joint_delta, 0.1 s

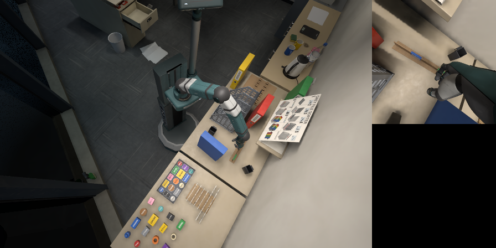R joints -14 50 90 37 6, 562 143 957, -56 -7 -83, 82 12 -56, 14, tips 16 43 123, 23 72 99, 4 74 105. Torso joints 768. Base. Camera 616 -417 2286, -28 24 -93, 59 81 3

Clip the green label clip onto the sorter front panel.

R521595379530437499t500500500i500501500m500499500 B500500500
